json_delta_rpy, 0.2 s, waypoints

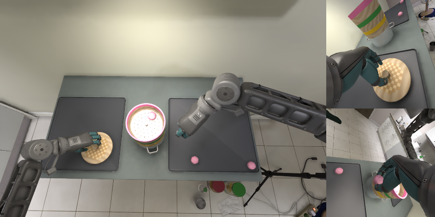R 362 -86 245, 14 15 -98, -75 67 0, 28, tips 15 23 125, 24 66 126, 6 67 125, -10 42 56. L 315 334 75, 0 0 -100, -49 87 0, 47, tips 15 -15 124, 21 -78 125, 3 -77 125, -12 -78 122. Base. Head 0 69. Camera 216 0 817, 36 0 -93, 0 -100 0

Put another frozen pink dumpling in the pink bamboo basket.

{"right": {"position": {"x": 13.7, "y": 51.3, "z": 21.0}, "rotation": {"roll": 0.0, "pitch": 0.0, "yaw": 6.5}, "grip": 0.14, "thumb": {"thumb_x": 1.1, "thumb_y": 11.4, "thumb_z": -2.1}, "index": {"index_x": -1.1, "index_y": -6.4, "index_z": -1.2}, "middle": {"middle_x": 0.0, "middle_y": -4.2, "middle_z": -1.0}, "ring": {"ring_x": 0.0, "ring_y": -0.4, "ring_z": 0.1}}, "left": {"position": {"x": 0.3, "y": 0.2, "z": 0.1}, "rotation": {"roll": -0.1, "pitch": 0.0, "yaw": 0.0}, "thumb": {"thumb_x": -0.1, "thumb_y": -0.1, "thumb_z": 0.0}, "middle": {"middle_x": 0.1, "middle_y": 0.7, "middle_z": -0.2}, "ring": {"ring_x": -0.4, "ring_y": -0.5, "ring_z": -0.1}}, "base": {"forward": 0.0, "left": 0.1, "turn_left": 0.0}}
